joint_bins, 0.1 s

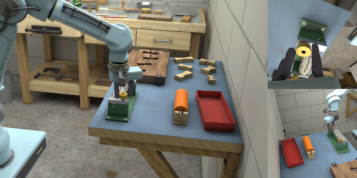R joints 5 17 25 102 -28 74 -118, 497 113 93, 0 1 -100, -87 -49 0, 38. Torso joints 370. Camera 683 -867 571, -12 90 -42, 99 15 3

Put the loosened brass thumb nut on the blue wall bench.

121 129 122 126 129 130 166 135 128
